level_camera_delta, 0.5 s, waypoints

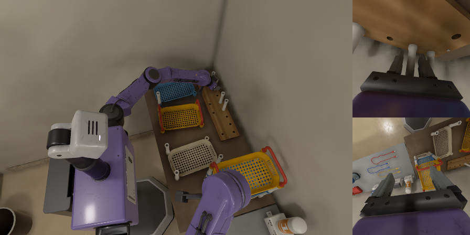R 88 653 72, 0 100 0, -15 0 99, 94. L 240 1163 863, 52 79 32, -52 0 85, 40. Base. Camera 2051, -2 88 47, 100 2 0

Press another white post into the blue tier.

R500500500 L501487500500500500460 B500500500
